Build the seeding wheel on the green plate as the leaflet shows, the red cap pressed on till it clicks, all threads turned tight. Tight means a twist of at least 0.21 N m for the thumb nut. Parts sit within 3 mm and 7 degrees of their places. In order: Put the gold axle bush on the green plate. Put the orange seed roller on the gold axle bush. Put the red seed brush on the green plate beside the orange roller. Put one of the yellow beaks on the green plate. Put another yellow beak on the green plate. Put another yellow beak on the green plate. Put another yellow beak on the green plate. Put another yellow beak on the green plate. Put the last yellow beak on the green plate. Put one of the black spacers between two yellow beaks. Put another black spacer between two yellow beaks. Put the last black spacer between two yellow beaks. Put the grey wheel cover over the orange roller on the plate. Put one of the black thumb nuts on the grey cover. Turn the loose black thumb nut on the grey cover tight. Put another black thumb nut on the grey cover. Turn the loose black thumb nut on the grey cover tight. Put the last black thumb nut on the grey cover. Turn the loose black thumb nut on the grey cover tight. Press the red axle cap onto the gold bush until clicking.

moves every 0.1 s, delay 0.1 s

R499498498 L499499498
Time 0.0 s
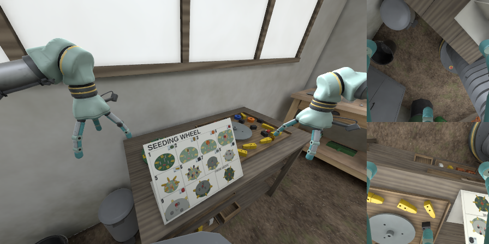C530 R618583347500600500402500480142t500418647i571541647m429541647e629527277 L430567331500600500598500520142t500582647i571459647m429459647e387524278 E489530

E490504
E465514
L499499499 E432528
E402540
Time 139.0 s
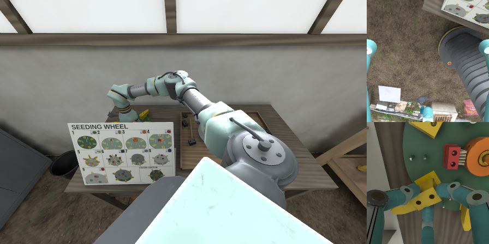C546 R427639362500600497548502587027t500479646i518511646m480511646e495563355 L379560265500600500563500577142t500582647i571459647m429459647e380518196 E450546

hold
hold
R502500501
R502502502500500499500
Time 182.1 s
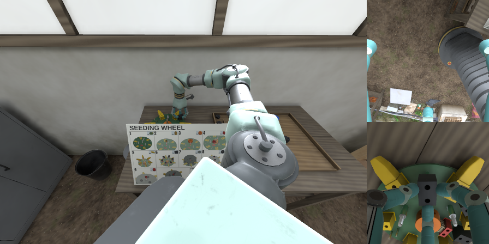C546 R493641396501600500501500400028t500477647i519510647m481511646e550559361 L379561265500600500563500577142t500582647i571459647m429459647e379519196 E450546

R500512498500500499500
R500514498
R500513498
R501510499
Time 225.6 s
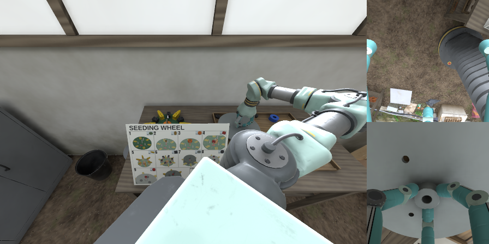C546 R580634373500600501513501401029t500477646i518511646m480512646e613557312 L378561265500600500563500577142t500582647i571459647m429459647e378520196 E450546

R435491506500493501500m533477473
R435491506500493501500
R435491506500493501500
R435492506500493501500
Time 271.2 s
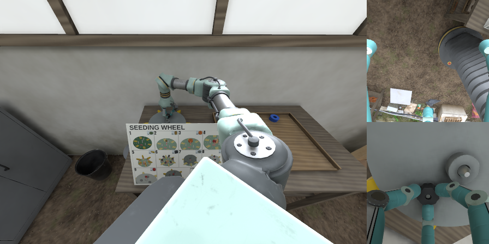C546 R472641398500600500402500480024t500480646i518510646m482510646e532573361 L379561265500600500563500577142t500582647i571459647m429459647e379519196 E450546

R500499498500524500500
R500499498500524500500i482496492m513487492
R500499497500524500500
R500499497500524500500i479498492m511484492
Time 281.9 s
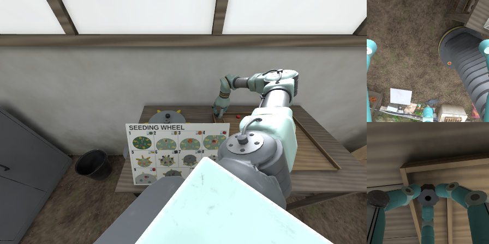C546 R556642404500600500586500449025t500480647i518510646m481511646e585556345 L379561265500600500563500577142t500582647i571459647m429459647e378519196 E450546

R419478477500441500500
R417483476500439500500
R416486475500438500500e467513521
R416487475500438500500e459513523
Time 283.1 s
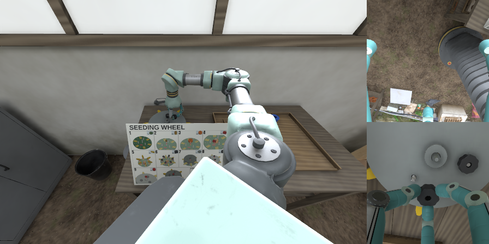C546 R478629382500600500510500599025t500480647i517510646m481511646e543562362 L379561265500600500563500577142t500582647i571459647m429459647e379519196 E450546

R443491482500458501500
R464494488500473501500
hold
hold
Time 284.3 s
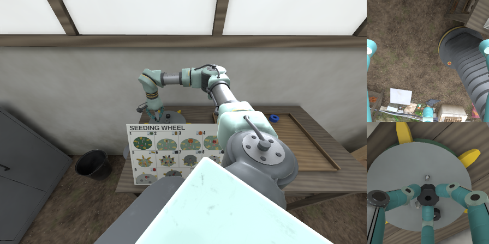C546 R460627377499600500464500593025t500480647i517510646m481511646e529558363 L379561265500600500563500577142t500582647i571459647m429459647e379519196 E450546

Re491477500 Le501500503
Re491472499
Re488471499
R501498499500500500500e488473498
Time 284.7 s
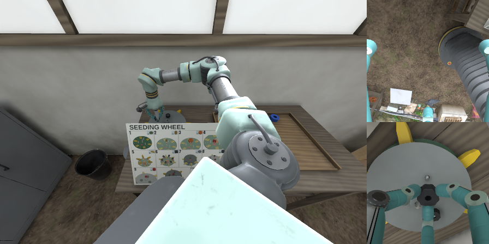C546 R460626376499600500464500593025t500480647i517510646m481511646e528550363 L379560265500600500563500577142t500582647i571459647m429459647e380518196 E450546

Re488474497
hold
hold
hold
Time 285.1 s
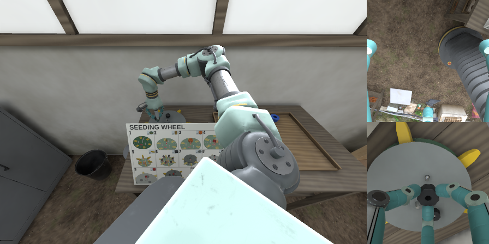C546 R460626377500600500464500593025t500480646i517510646m481511646e526543362 L379560265500600500563500577142t500582647i571459647m429459647e380519196 E450546

hold
hold
R501509498501487500500
R501520498501474500500
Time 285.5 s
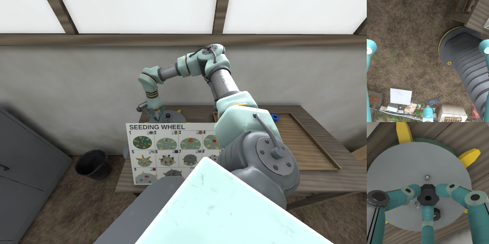C546 R460626377499600500462500593025t500480646i517510646m481511646e526543362 L379560265500600500563500577142t500582647i571459647m429459647e380518196 E450546

R502528498500466499500
R501528498500466500500
R501520498500475500500
hold
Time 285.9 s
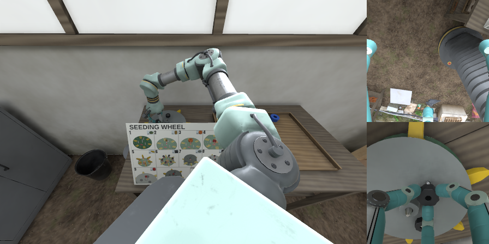C546 R460635376500600500432500574025t500480646i517510646m481511646e524547362 L379560265500600500563500577142t500582647i571459647m429459647e380518196 E450546

hold
hold
hold
hold
R501499499
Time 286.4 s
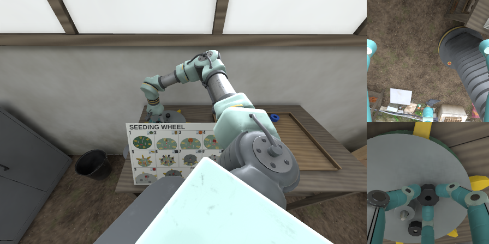C546 R460636376500600500429500570025t500480646i517510646m481511646e524548362 L379560265500600500563500577142t500582647i571459647m429459647e380518196 E450546

R501501500
R501502500
R501504499
R501505498
R501507498
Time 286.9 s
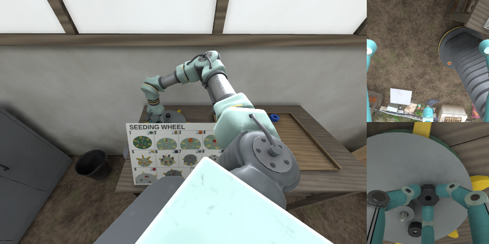C546 R460637377500600500429500570025t500480646i517510646m481511646e524548362 L379560265500600500563500577142t500582647i571459647m429459647e380518196 E450546

R500505499
Rt500508497i490493495m512494494
R500500499
hold
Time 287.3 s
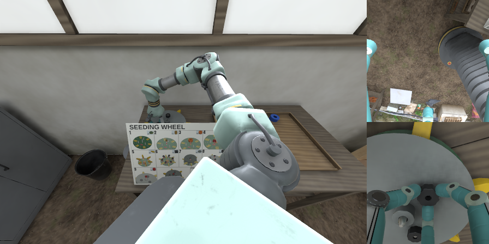C546 R460639376500600500429500570025t500480647i518510647m482510646e523550362 L379560265500600500563500577142t500582647i571459647m429459647e380518196 E450546

hold
hold
R501499499500524500500
R501499499500549499500
R501500498500570499500
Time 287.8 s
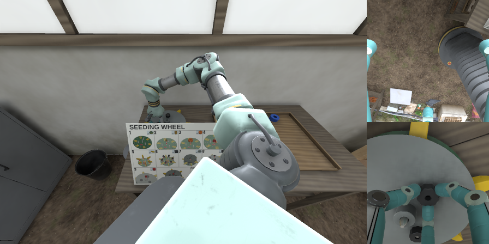C546 R460639376500600500444500583025t500480647i518509647m482511646e523550362 L379560265500600500563500577142t500582647i571459647m429459647e379518196 E450546

R501499498500578499500t500509496i488495495m510493495
R501499498501581500500e498504500
R501499498501581500500
R501499498500582500500
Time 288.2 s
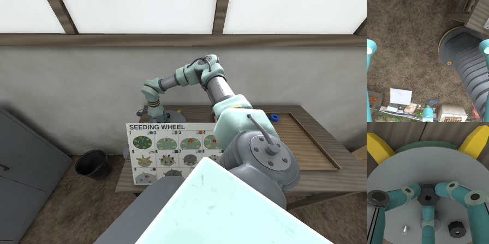C546 R460640376500600500526500597025t500480647i518510647m482511646e524552362 L379560265500600500563500577142t500582647i571459647m429459647e380519196 E450546

R501499498500582500500
R501499498500582500500
R501499498500582500500
R501499498500582500500i488495495m509492495
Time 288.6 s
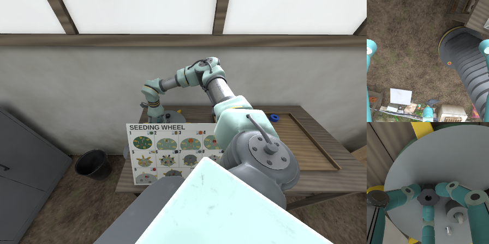C546 R460640376500600500591500540025t500480647i519510647m483511646e525554362 L379561265500600500563500577142t500582647i571459647m429459647e380519196 E450546

R501499498500582500500
R500499498500581500500
R500499498500581500500
R500499498500582500500
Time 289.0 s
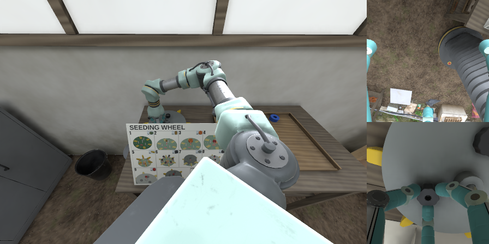C546 R460640376500600500589500455025t500480647i518510647m482511646e526557363 L379561265500600500563500577142t500582647i571459647m429459647e379519196 E450546

R500499498500582500500
R500499498500582500500e499507499
R500499498500582500500
R500499498500582500500
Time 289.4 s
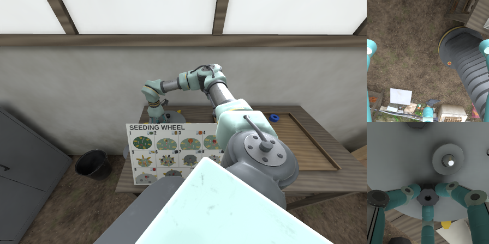C546 R460641376500600500520500402025t500480647i518510647m482510646e527560362 L379561265500600500563500577142t500582647i571459647m429459647e379519196 E450546

R500499498500582500500
R500499498500582500500
R500499498500581500500i488496495
R500499498500581500500
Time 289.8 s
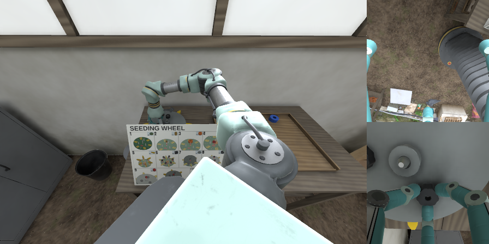C546 R460642376500600500437500423025t500480647i518510646m482510646e527564362 L379562265500600500563500577142t500582647i571459647m429459647e379520196 E450546

R500498498500581500500t500507497i491497496m507495496
R500499498500582500500t500502499i497499499m503498499e499510499
R500498499500578500500t500499500i501500500m500501500
R500499499501557500500t500498500i503501500m499501500
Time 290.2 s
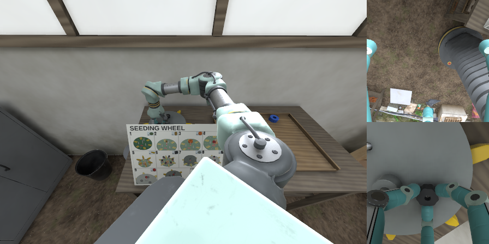C546 R460641376500600500400500500027t500478647i518510647m481510646e528566362 L379561265500600500563500577142t500582647i571459647m429459647e379519196 E450546

R500498499500533500500t500497500i503502500m498502500
Rm498501500
Rt500498500i502501500m498500500
R501498499i502501500m499500500
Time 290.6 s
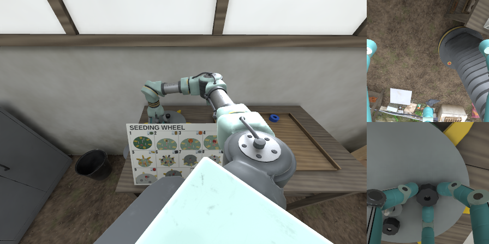C546 R460641376500600500404500528033t500475647i521512647m479512646e528567362 L379561265500600500563500577142t500582647i571459647m429459647e379519196 E450546

Ri501501500
R501498499501496500500
R501498498501475500500
R500496498500451500500
R500495498500432500500
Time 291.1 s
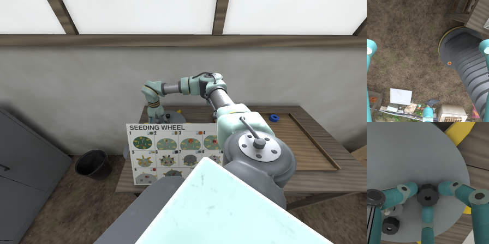C546 R460640376500600500401500516034t500475647i522512647m478512646e528566362 L379561265500600500563500577142t500582647i571459647m429459647e379519196 E450546

R500495499500423500500m500501500
R501496499500420500500
R501497499500419500500
R501498499500418500500
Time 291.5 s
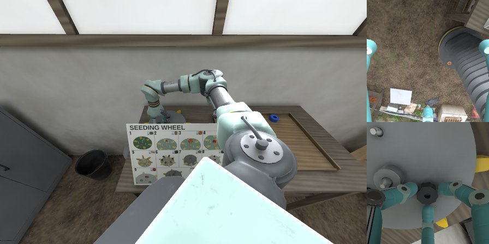C546 R460640376500600500421500439034t500475647i522512647m478513646e528563362 L379561265500600500563500577142t500582647i571459647m429459647e379519196 E450546

R501498498500418500500
R500498498500418500500e494488500
R500498498500418500500
R500498499500418500500
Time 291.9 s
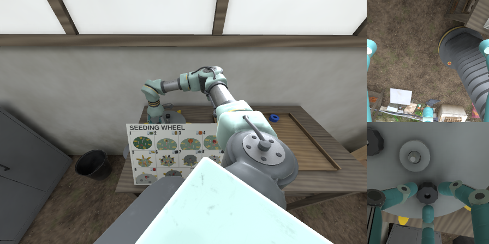C546 R460640376500600500498500400034t500475647i522512647m478513646e527560363 L379561265500600500563500577142t500582647i571459647m429459647e379519196 E450546

R500498499500418500500
R501498499500418500500
R501498499500418500500
R501498499500418500500
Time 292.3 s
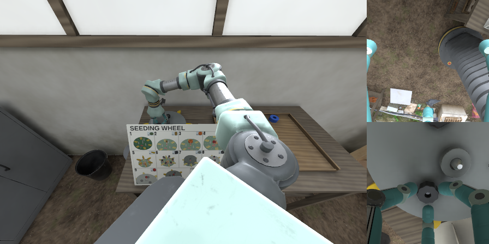C546 R460640376500600500569500428034t500475647i522512647m478513646e526558363 L379562265500600500563500577142t500582647i571459647m429459647e379520196 E450546

R500498499500418500500
R500498499500418500500
R500498499500418500500
R501498499500418500500
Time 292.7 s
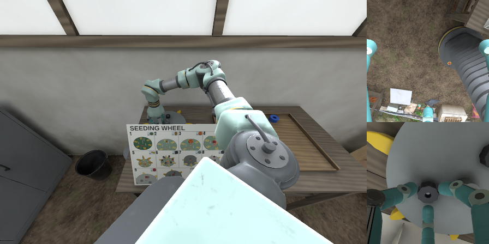C546 R460640376500600500598500520034t500475647i522512647m478513646e525555363 L379562265500600500563500577142t500582647i571459647m429459647e379520196 E450546

R501498498500418500500
R501498498500418500500
R500498499500418500500
R500499499500418500500
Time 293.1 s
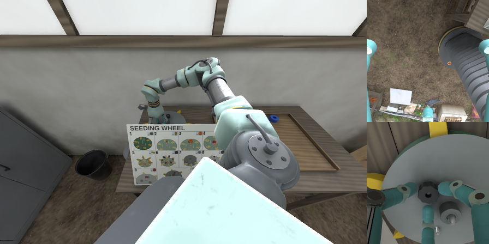C546 R460640376500600500546500589034t500475647i522512647m478513646e524553362 L379562265500600500563500577142t500582647i571459647m429459647e379520196 E450546

R500500499500418500500t500505500i496498500m503498500
R500500499500418500500t500506500
R501501498500426500500t500506500i496498500m504498500
R501500498500468500500t500501499i495498500m504498500
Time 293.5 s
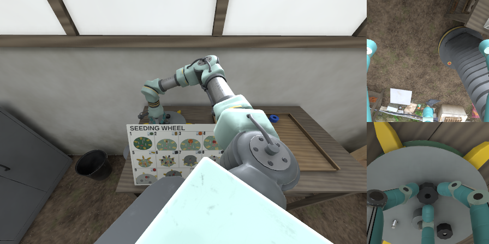C546 R460640376500600500459500591028t500479647i519511647m480512646e523552362 L379562265500600500563500577142t500582647i571459647m429459647e379520196 E450546

R501500499500516500500t500502499i499500500m501500500e496500499
R501499499500555500500t500505498i496497498m505498498
R501500499500573500500t500509497i492495496m509495496
R500498499500579500500t500510496i489494494m509493495
